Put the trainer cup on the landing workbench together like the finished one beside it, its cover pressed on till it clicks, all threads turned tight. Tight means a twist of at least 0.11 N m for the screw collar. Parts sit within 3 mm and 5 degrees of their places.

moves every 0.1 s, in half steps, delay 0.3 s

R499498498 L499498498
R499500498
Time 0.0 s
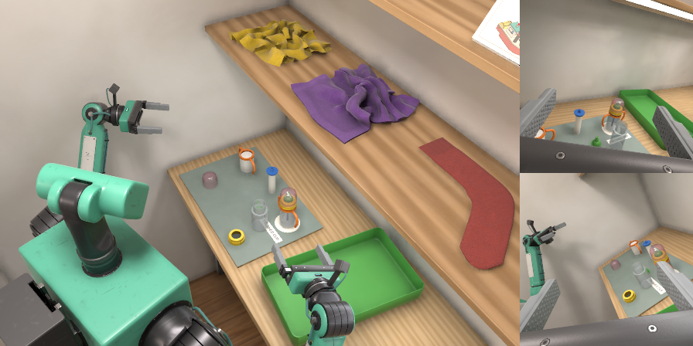C544 R522742439471510595591535523110e515820353 L426740564600507495495498400110e355808510

hold
Re484496495 L499498496e501494491
R499500496e474490491 Le502490487
Re470488490 L499500496e503488482
Re467486489 Le501486483
Re463482488 Le502482480
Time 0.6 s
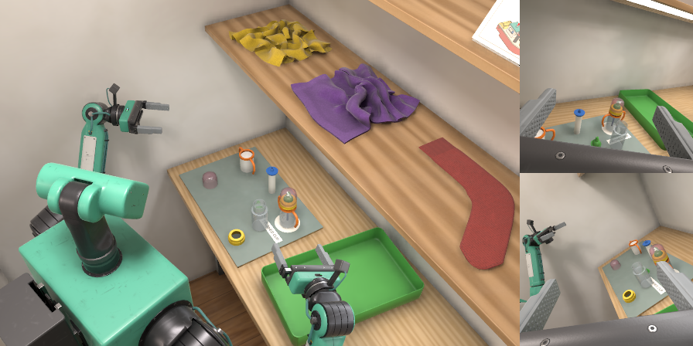C544 R522742439471510595591535523110e514820353 L426740564600507495495498400110e355808509

Re459478488 Le504480478
Re456476486 Le503478476
R499500496e455472484 Le501476475
Re455470484 Le501474475
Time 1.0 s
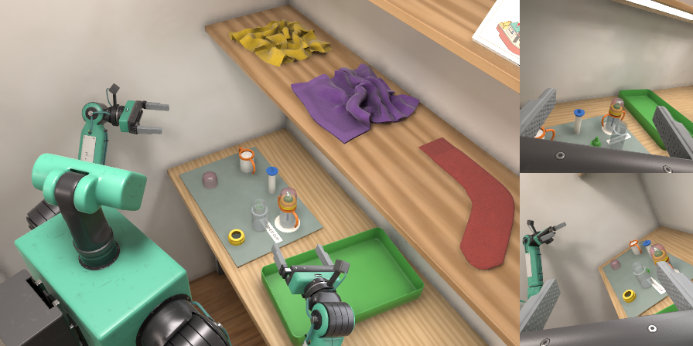C544 R522742439471510595591535523110e507816350 L426740564600507495495498400110e356805505

Re456468486 Le503474474
Re456466486 Le503472476
Re458464486 Le503470476
R497500497e459464488 Le503470476
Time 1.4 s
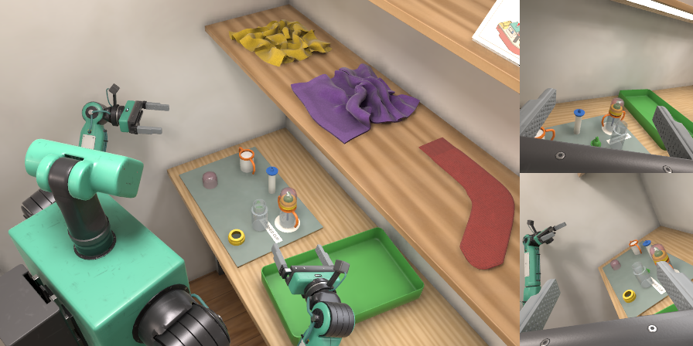C544 R522742439472510595591535523110e498811347 L426740564600507495495498400110e356799500

Re463466488 Le502472479
Re468468491 Le500474481
Re472470492 Le502476485
Re479472494 L499496498e502478487
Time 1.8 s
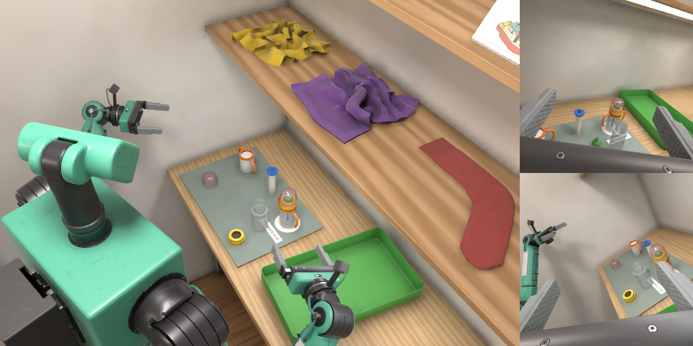C544 R522742439471510595591535523110e488803344 L426740564600507495495498400110e357793494

Re484478495 Le501482489
Re489484497 Le502486493
hold
hold
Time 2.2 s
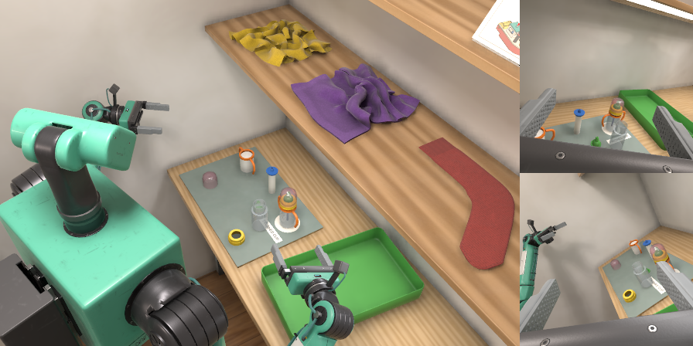C544 R522742439472511595591535523110e482797342 L426740564600507495495498400110e357788490

hold
hold
L512508507501492504500
L527522519501484510495
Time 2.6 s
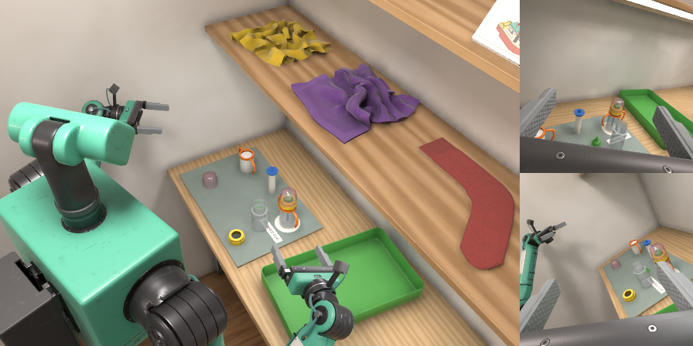C544 R522742439472511595591535523110e480794342 L426740564600507495495498400110e357786489

L540532528500476515500
L549538535500472519497
L552544539498470521500e522502495
L552546540496468520497e528502496
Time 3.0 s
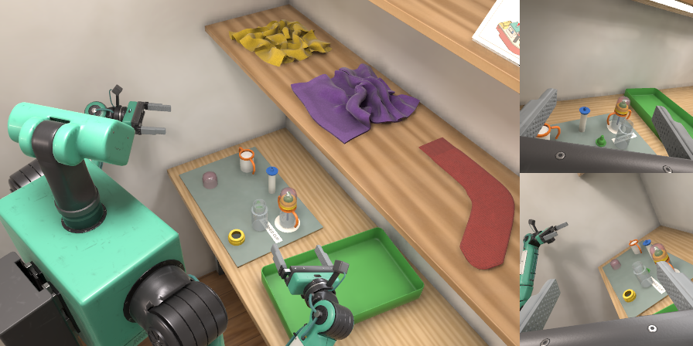C544 R522742439472511595591535523110e480795342 L429743566599510501501499400105e358787489

L550546539496468520500e532504496
L549546537494468521496e536506501
L549546537494468521500e543504504
L549546537493468519497e552504505
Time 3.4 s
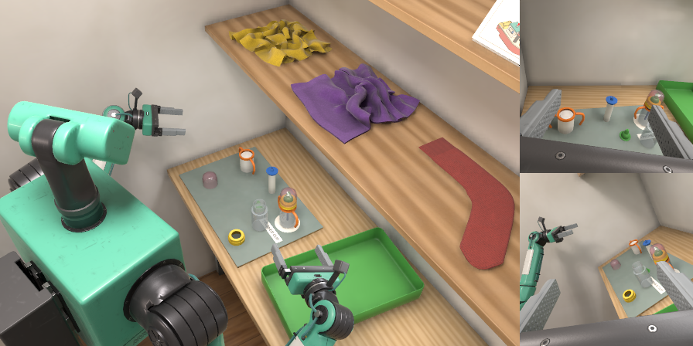C544 R522742439472511595591535523110e480794342 L440752574595524521522498403099e362787488

L549546537491468519500e559502507
L549546537489468518497e567500507
L547546538489468518500e573496507
L544546535488468516497
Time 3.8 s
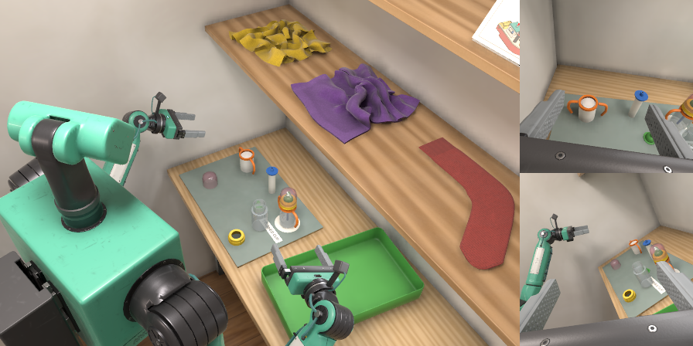C544 R522742439472511595591535523110e480794342 L450762583583539541544499410092e371788488

L543542531488470514500
L542536529488472514497e531482532
L542532529488474514500e448458589
L538536528489474512500e400426631
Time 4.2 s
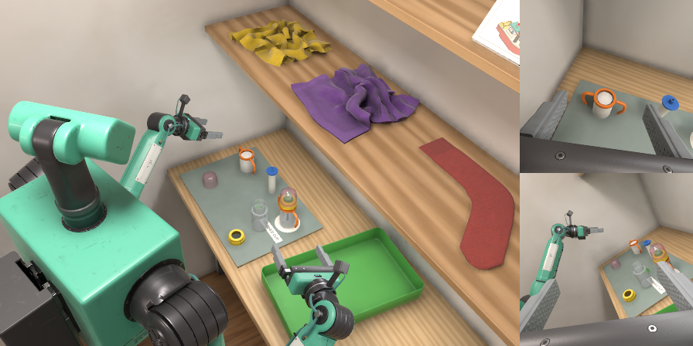C544 R522742439472511595591535523110e480794341 L461773592566552554564499423086e385788490

L532544528486474510497e422408633
L532552530484472509500e478408611
R501498498 L539558530482470510497e528420585
L542564529482470510500e563438556
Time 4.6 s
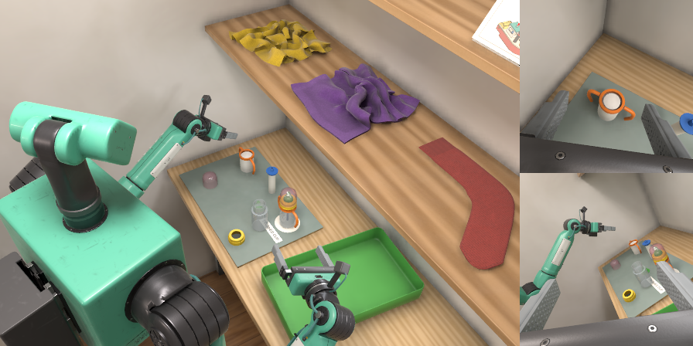C544 R522742438472511595591535523110e480794341 L471781598548563561578500438083e379779506

L541566523484472509500e579456532
L527560515489482505500e565476514
L512546507492490502500e541488504
L502524501
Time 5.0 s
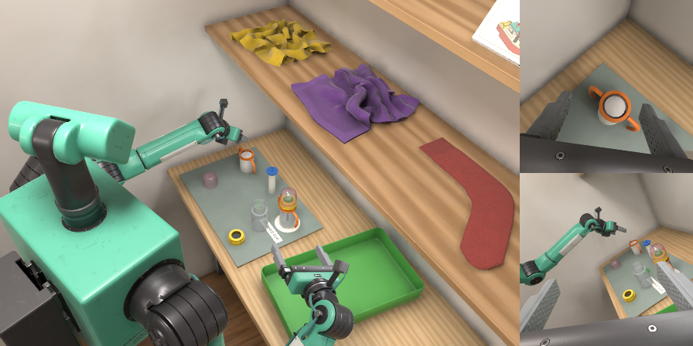C544 R522742439472511595591535523110e480794342 L479794605530573561590500456077e382763524

hold
L499500496
hold
hold
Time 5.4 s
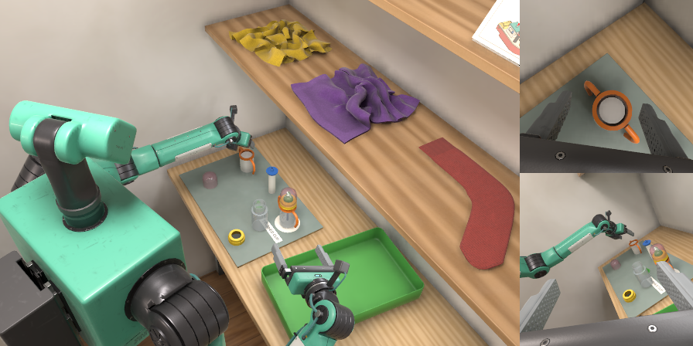C544 R522742439472511595591535523110e480794341 L483804608522578559594500465077e391759526

hold
L499496496
hold
hold
L501498498
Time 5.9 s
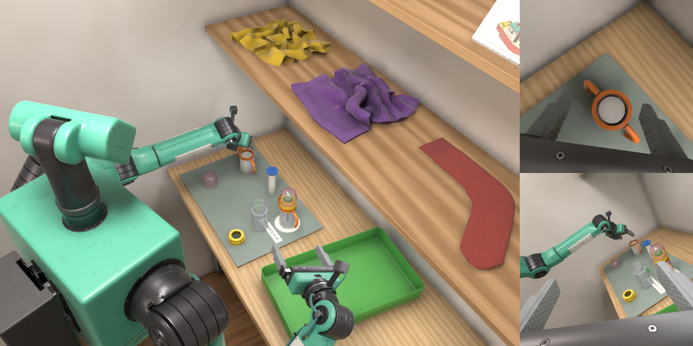C544 R522742439472511595591535523110e480794341 L483804608522578559594500465077e391759526

L511508503e516488505
L521522506500502500500e526480511
L519538507e525476513
L511548503e521480513
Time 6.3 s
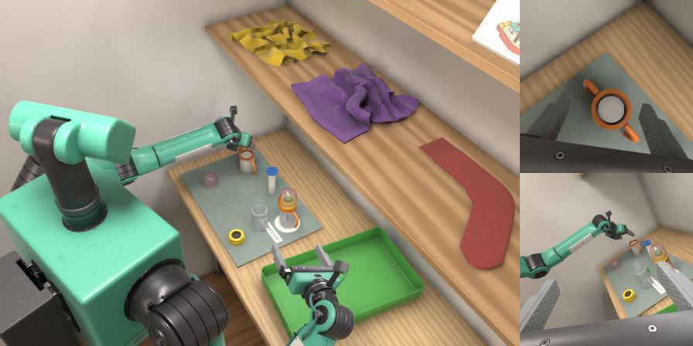C544 R522742439472511595591535523110e480794341 L484804607522578559594500465077e391759526

L502542501e516484510
L499532498e512486507
L499514498e509490503
hold
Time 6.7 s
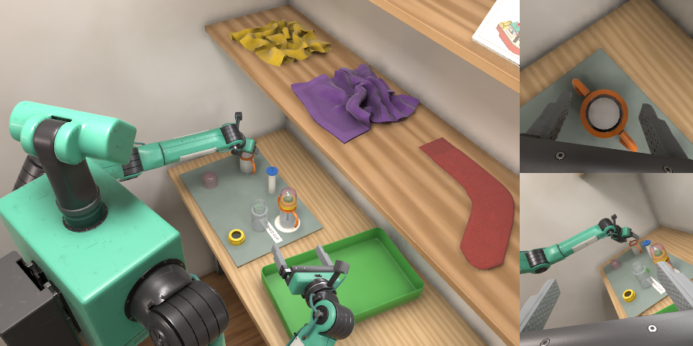C544 R522742439472511595591535523110e480794341 L488813609522578559593500464077e396755528

L499498498
L499498498502502499478
hold
L498498499500500500500
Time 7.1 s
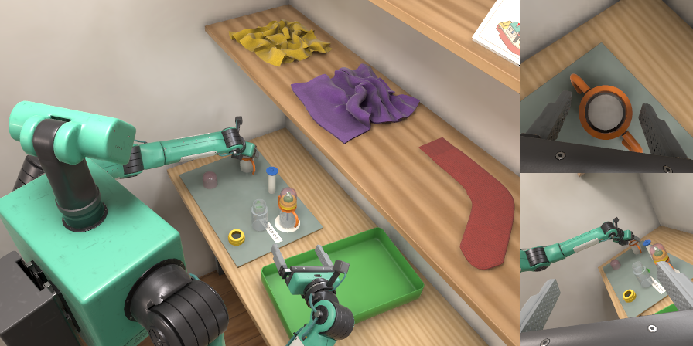C544 R522742439472511595591535523110e480794341 L488817609523578559593500464077e397753530

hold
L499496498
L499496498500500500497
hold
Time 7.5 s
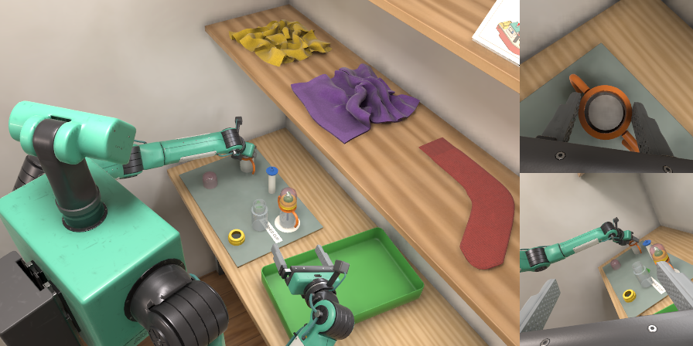C544 R522742439472511595591535523110e480794341 L487817609523578559593500463058e396754529

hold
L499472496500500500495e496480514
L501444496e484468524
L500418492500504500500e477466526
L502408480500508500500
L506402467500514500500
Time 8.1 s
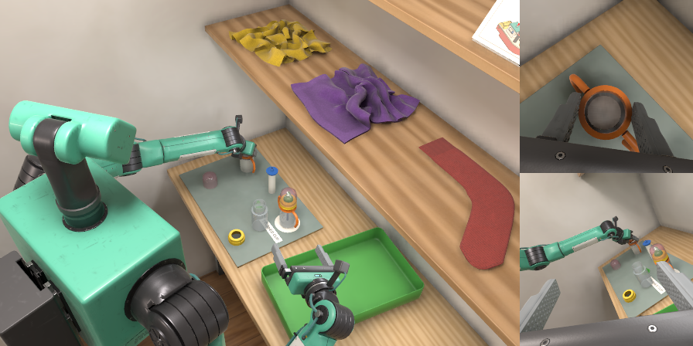C544 R522742439472511595591535523110e480794341 L488813609523577559593500463058e396752531

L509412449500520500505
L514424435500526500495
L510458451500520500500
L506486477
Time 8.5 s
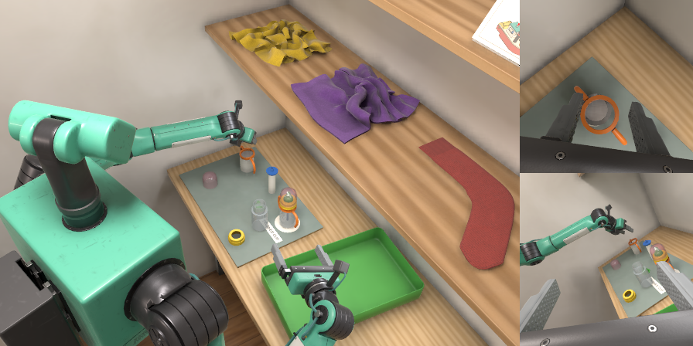C544 R522742439472511595591535523110e480794341 L489794603527577557590500456053e388746536

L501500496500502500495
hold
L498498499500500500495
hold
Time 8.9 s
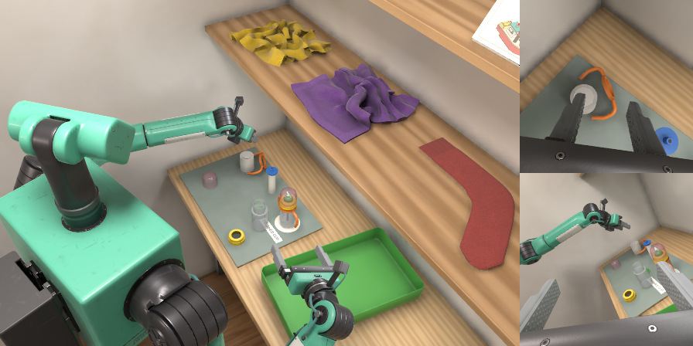C544 R522742438472511595591535523110e480794341 L490787596534577554585500447043e383743537

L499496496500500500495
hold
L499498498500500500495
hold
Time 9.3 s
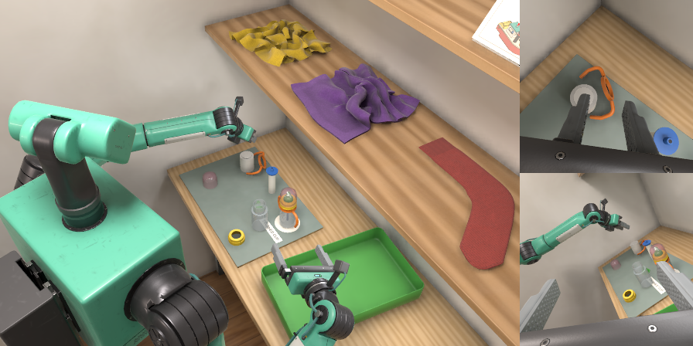C544 R522742439472511595591535523110e480794341 L490787596534577554585500447033e383743537

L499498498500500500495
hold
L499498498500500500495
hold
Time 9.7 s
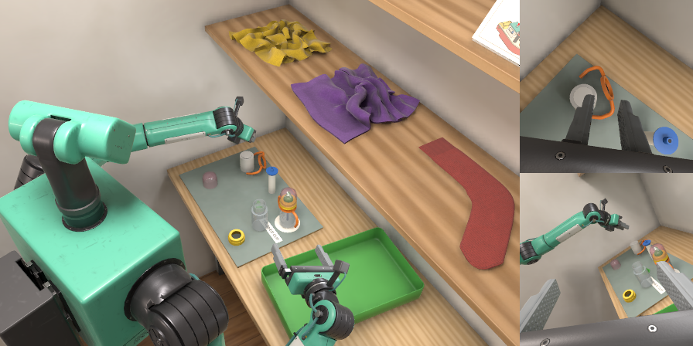C544 R522742439472511595591535523110e480794341 L490787596534577554585500447023e383743537

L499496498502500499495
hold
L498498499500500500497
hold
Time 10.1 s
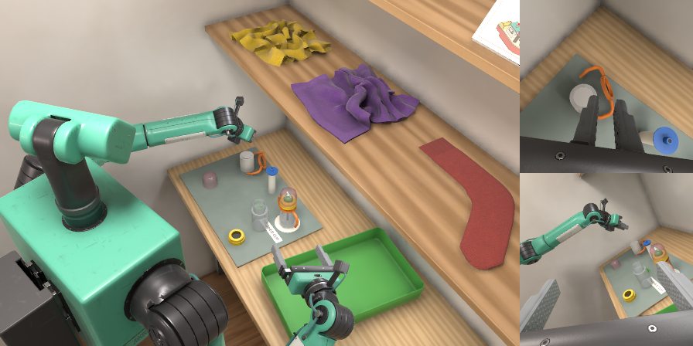C544 R522742439472511595591535523110e480794341 L490787596533578554585500447013e383743537

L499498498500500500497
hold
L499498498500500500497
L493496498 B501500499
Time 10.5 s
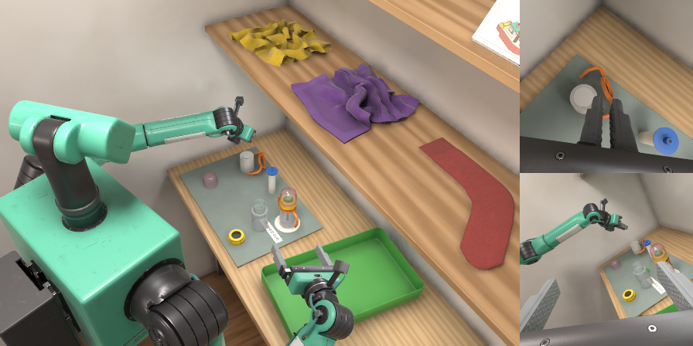C544 R522742439472511595591535523110e480794341 L490787596534577554585500447002e383743537

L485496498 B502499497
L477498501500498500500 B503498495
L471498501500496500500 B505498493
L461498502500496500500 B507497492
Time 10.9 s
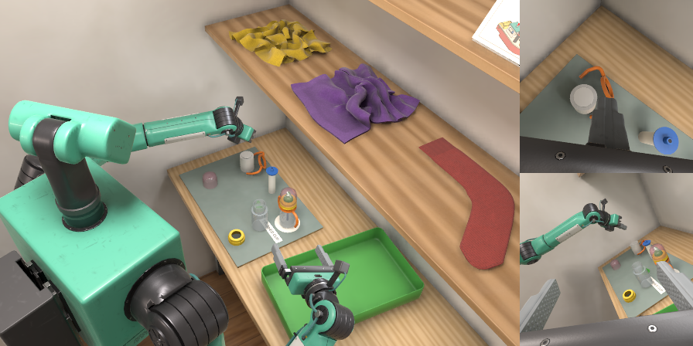C544 R522742438472511595591535523110e480794341 L490787596534577554584500446000e383743538

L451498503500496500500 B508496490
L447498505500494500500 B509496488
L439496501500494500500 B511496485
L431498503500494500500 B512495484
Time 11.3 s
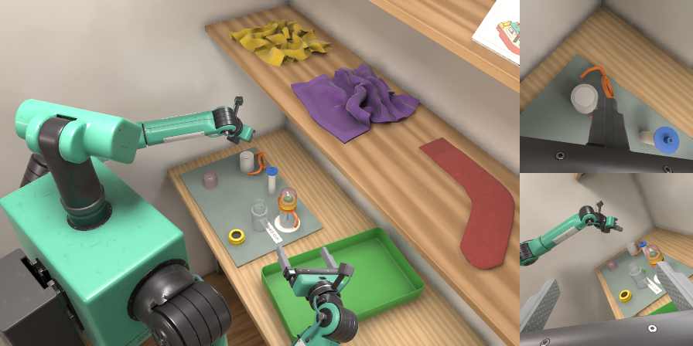C544 R526742437474511596591535521110e481794341 L490787596534577554585500447000e382743539

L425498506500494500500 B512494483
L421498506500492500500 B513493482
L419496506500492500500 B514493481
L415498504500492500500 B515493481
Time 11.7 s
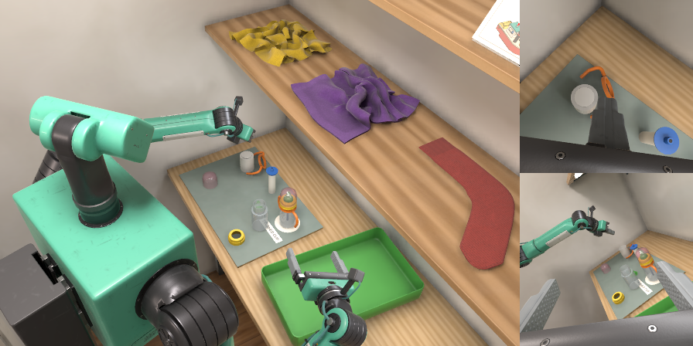C544 R532742434478511597592535517110e483794340 L490787596534577554585500447000e381742543

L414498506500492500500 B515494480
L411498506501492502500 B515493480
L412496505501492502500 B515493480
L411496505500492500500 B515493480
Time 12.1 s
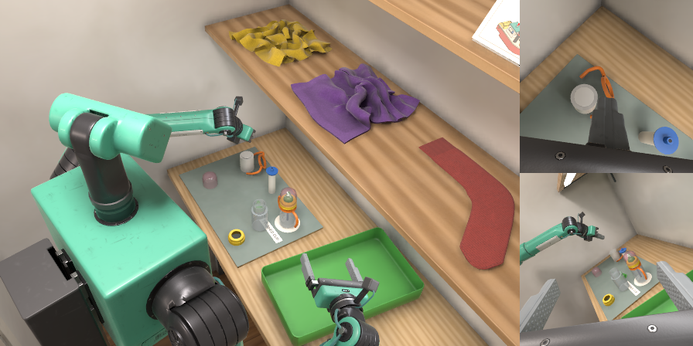C544 R540742429484511598593535512110e486794338 L490787596534577554585500447000e380738546

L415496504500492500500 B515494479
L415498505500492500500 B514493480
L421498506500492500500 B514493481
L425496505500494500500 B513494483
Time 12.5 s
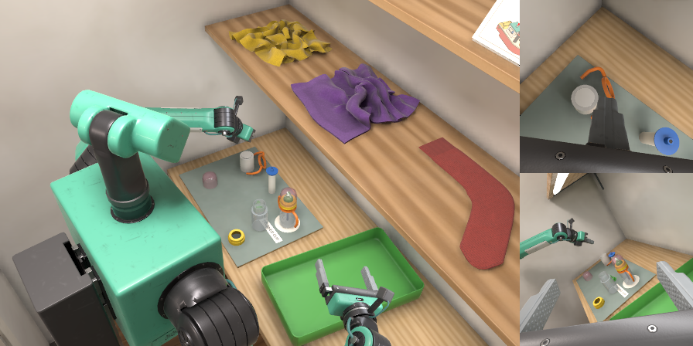C544 R549742424490511599593535506110e489794337 L490787596534577554585500447000e380731550

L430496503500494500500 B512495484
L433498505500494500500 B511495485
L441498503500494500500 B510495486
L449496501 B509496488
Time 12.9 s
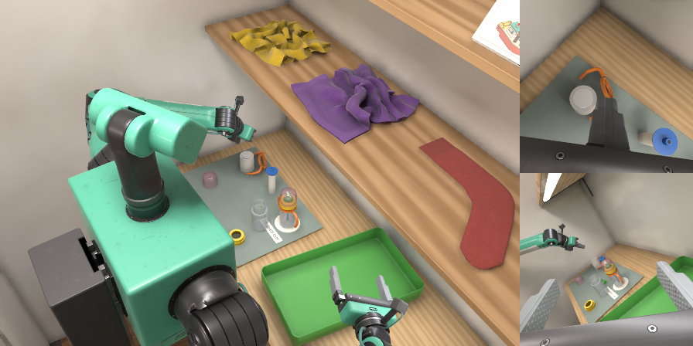C544 R557742419495511599594535501110e492794335 L490787596534577554584500446000e382722553

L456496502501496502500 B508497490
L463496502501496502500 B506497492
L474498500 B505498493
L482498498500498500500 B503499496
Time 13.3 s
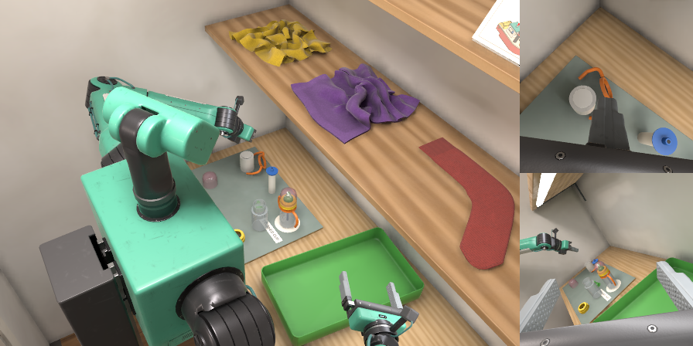C544 R562742415499511599594535497110e494794333 L490787596534577553584500446000e385712554

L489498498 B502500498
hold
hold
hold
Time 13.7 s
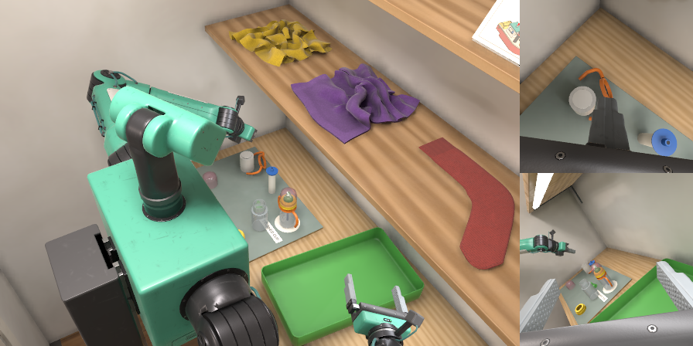C544 R564742413501511599593535496110e495794332 L491787596533577554585501447000e387707555

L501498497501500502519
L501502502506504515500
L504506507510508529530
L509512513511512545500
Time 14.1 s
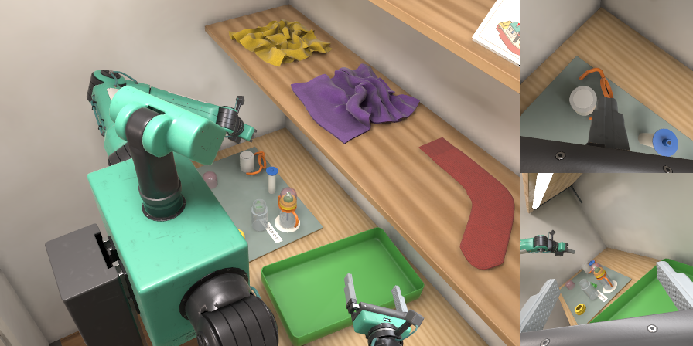C544 R564742413501511599594535496110e495794333 L491787596533578554585501447000e388707555

L511514517510516558519
L513516515502518564500
L513518513494520567519
L513518513486522565500
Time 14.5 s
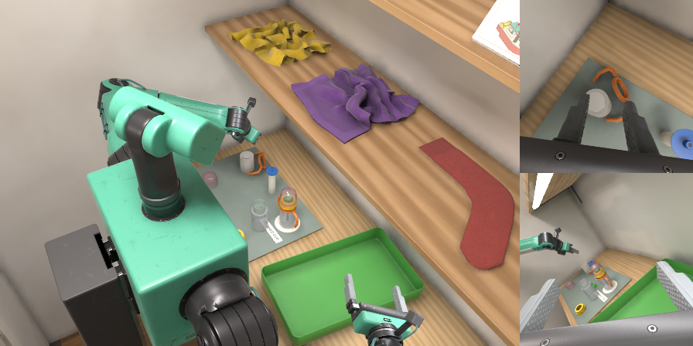C544 R564742413501511599594535496110e495794333 L492790599517580557577526442048e393715556

L513520513478524561500
L515522512469526555500
L518524509462528550500
L520526508453530544500
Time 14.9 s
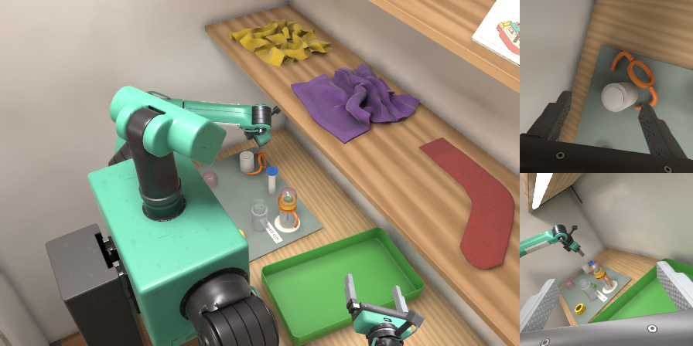C544 R564742413501511599593535496110e495794333 L495794603486584552547552429076e410728558

L523532509447532536500
L524540510442534525500
L524546510445534515500
L519548507458526506500
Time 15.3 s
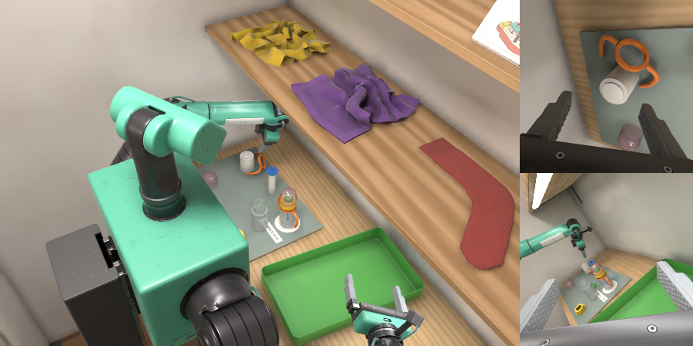C544 R564742413501511599593535496110e495794332 L499800605463588531513537408076e430734558

L511542502476516500500
L502524499489508498500
L497506499497504499500
hold
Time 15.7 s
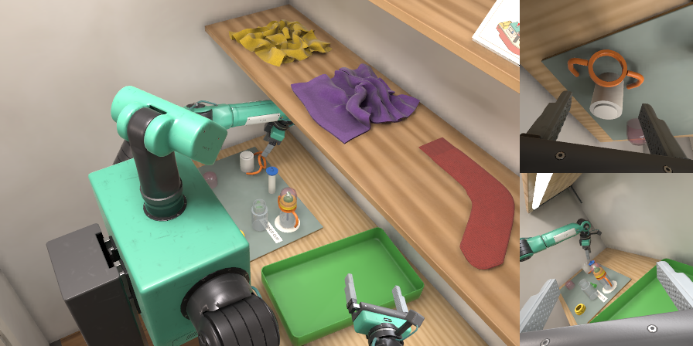C544 R564742413501511599593535496110e495794332 L504810608458590507490503401076e450736555

hold
L496516501
L489534502500502500500
L488548503
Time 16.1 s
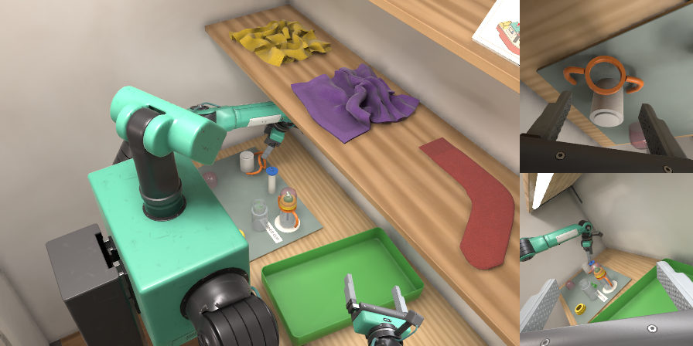C544 R564742413501511599594535496110e495794332 L504813608458591505487500401076e453737553

L488552503502502499500
L493546500502502499500
L494532499
L499514498
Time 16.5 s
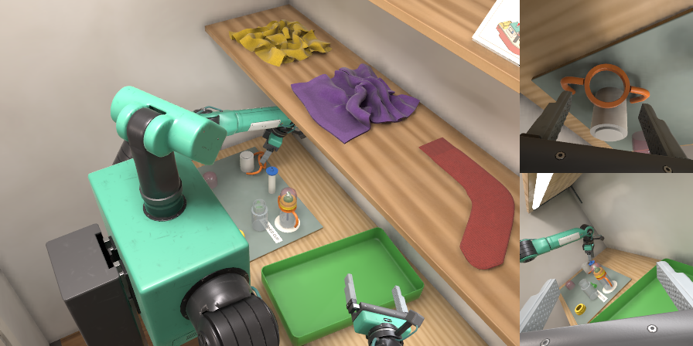C544 R564742413501511599593535496110e495794332 L503821609458591506486500401076e455739552

hold
hold
L498496497500500500477
hold
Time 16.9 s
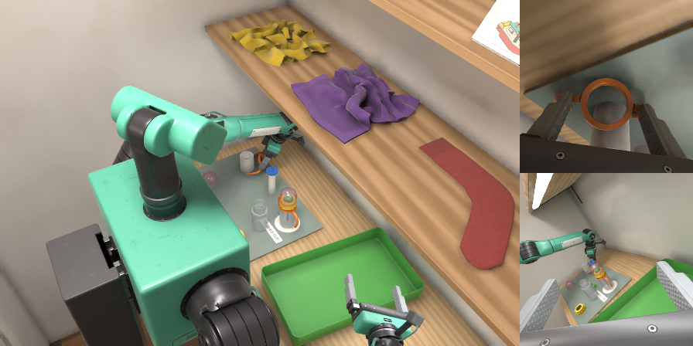C544 R564742413501511599593535496110e495794332 L502827609459591506485500401076e459742549

hold
hold
hold
hold
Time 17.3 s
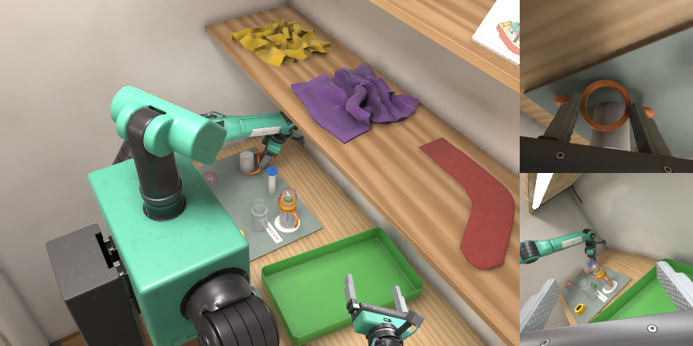C544 R564742413501511599594535496110e495794332 L502827609459591506485500401055e459742549

L496500498500500500512
hold
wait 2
L501496497499500496500
L498496497499500488500
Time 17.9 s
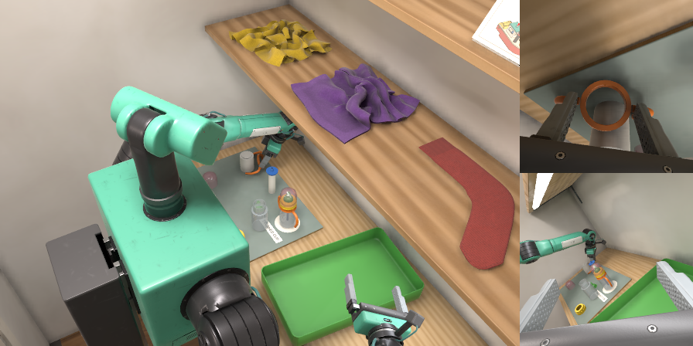C544 R564742413501511599593535496110e495794332 L502827609458591506485500401066e459742549

L493496500498500479500
L490496500496498473500
L492494498496498469500
L494494499497500471500
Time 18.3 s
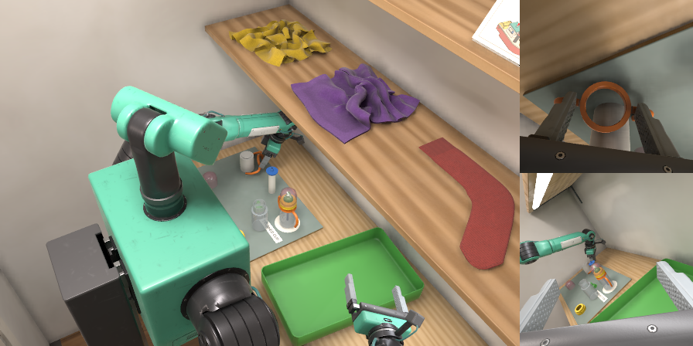C544 R564742413501511599593535496110e495794332 L502827609462592506485500401066e455742550

L494496499496500476500
L497502499498498482500
L499502498
L498500497501500497500
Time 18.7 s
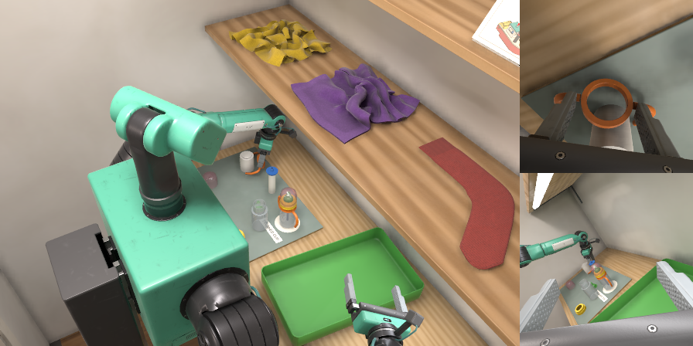C544 R564742413501511599594535496110e495794332 L500827610482598503486501401066e440742554

hold
hold
L498502497
L497504495
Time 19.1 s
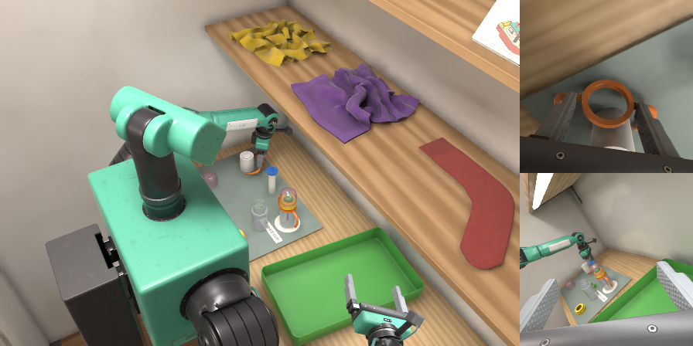C544 R564742413501511599594535496110e495794332 L500827610490599502487501401066e436742554

hold
L497504495498500501487
hold
hold
hold
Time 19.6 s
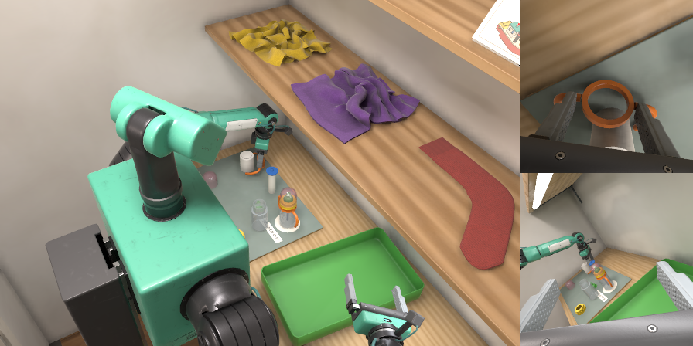C544 R564742413501511599594535496110e495794332 L500827610490599502486501401066e435742554

hold
L498504497500500500496
hold
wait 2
L498480497
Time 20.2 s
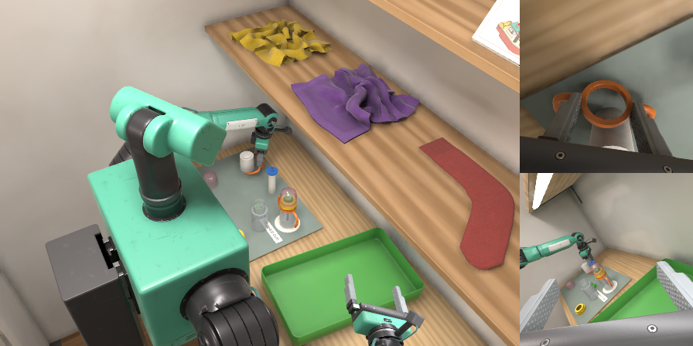C544 R564742413501511599593535496110e495794333 L500827609490600502486500401056e435742554

L498452497
L498422497
L498406497
L499436496
hold
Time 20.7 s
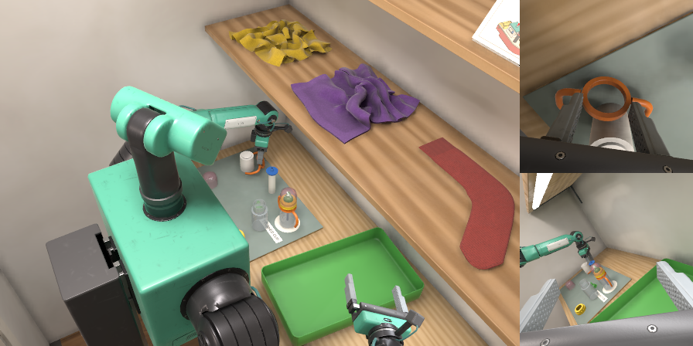C544 R564742413501511599593535496110e495794333 L500823609490599502486500401052e433740555

L501498497
hold
hold
hold
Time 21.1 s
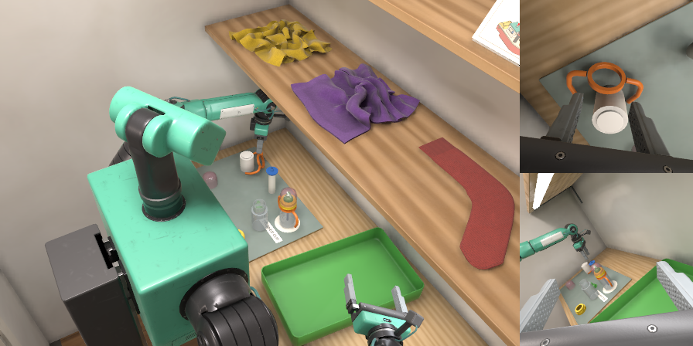C544 R564742413501511599594535496110e495794332 L500810609490599502487500401052e429735558

L493502471501500509466
L487512446503498515500
L485522431503498519500
L481530433503498522500
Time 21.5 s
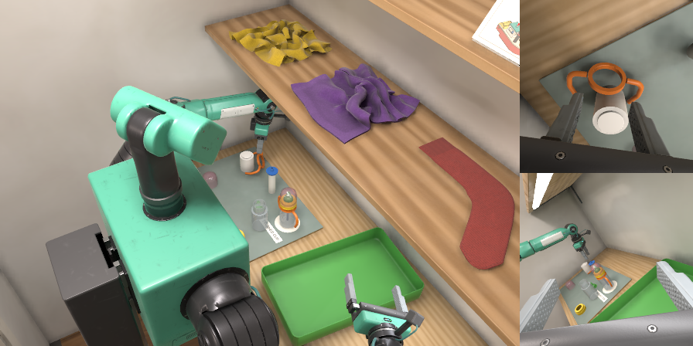C544 R564742413501511599594535496110e495794332 L500810609490599502487500401052e429735558

L481546457
L482558483501500504500
L479564497
L481562501
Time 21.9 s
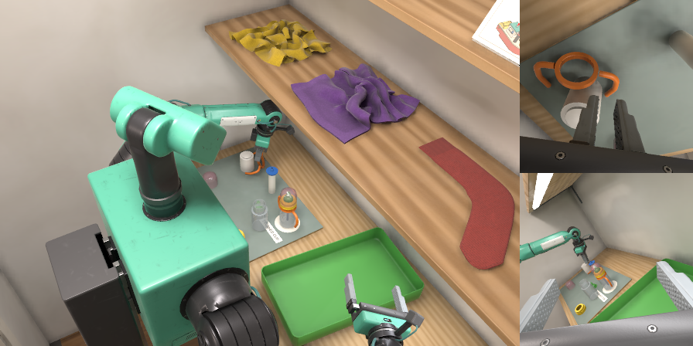C544 R564742413501511599594535496110e495794332 L497815597477597503488501401018e428737557

L484550501
L489536498
L494516499
hold
